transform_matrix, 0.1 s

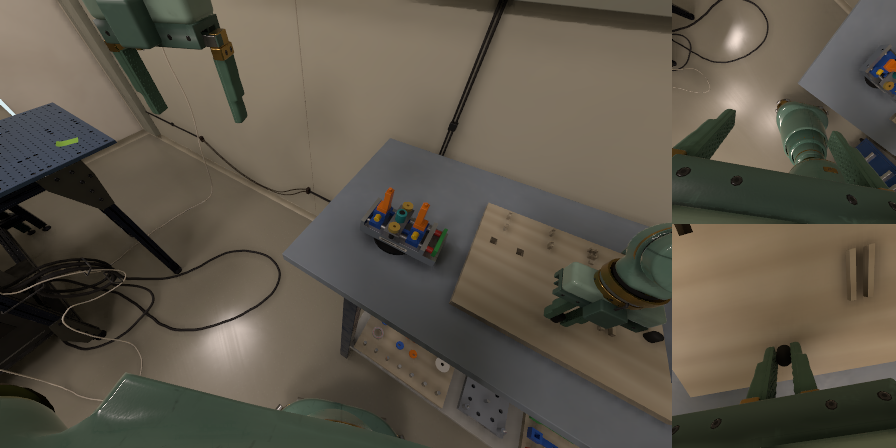R 386 -367 53, 0 0 -100, -38 -93 0, 17. L 444 259 358, 0 0 -100, 0 -100 0, 110. Base. Camera 162 14 514, 61 12 -78, 19 -98 0
right matrix: 0.925 -0.379 0.002 0.386 -0.379 -0.925 0.002 -0.367 0.001 -0.003 -1.000 0.053; gripper: 0.017
left matrix: 1.000 0.000 0.002 0.444 0.000 -1.000 0.000 0.259 0.002 0.000 -1.000 0.358; gripper: 0.110
base: 0.000 0.000 0.000

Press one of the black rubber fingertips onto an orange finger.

right matrix: 0.925 -0.380 0.001 0.385 -0.380 -0.925 0.002 -0.367 0.000 -0.002 -1.000 0.057; gripper: 0.000
